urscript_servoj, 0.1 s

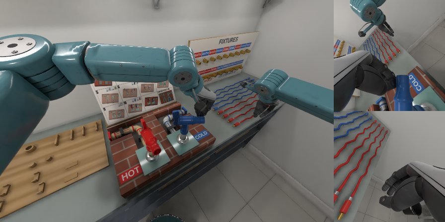R joints 87 58 -80 92 49 -102 103, 540 -448 122, 0 0 -100, 28 -96 0, 11, tips 16 34 124, 24 60 125, 7 60 125. L joints 113 6 -95 93 84 -55 32, 456 -125 209, 4 4 -100, -50 87 1, 0, tips 15 -46 123, 23 -50 125, 6 -50 124. Torso joints 295. Base. Head 0 43. Camera 156 -1 505, 73 0 -68, 0 -100 0
servoj([1.5199, 1.0141, -1.3952, 1.6115, 0.8481, -1.7723, 1.8026]) # right
rq_move(225) # right
set_thumb([0.016, 0.034, 0.124]) # right
set_index([0.024, 0.060, 0.125]) # right
set_middle([0.007, 0.060, 0.125]) # right
servoj([1.9706, 0.0990, -1.6641, 1.6219, 1.4622, -0.9589, 0.5643]) # left
rq_move(255) # left
set_thumb([0.015, -0.046, 0.123]) # left
set_index([0.023, -0.050, 0.125]) # left
set_middle([0.006, -0.050, 0.124]) # left
set_torso([0.295])
set_base([0.000, 0.000, 0.0000])
set_head([-0.0016, 0.7512])

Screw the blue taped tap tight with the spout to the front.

servoj([1.5195, 1.0125, -1.3956, 1.6090, 0.8480, -1.7713, 1.8020]) # right
set_index([0.024, 0.060, 0.126]) # right
servoj([2.0015, 0.0901, -1.6374, 1.6582, 1.4600, -0.9884, 0.6255]) # left
rq_move(254) # left
set_thumb([0.017, -0.061, 0.116]) # left
set_index([0.021, -0.040, 0.121]) # left
set_middle([0.005, -0.044, 0.121]) # left
set_base([0.000, 0.000, 0.0001])
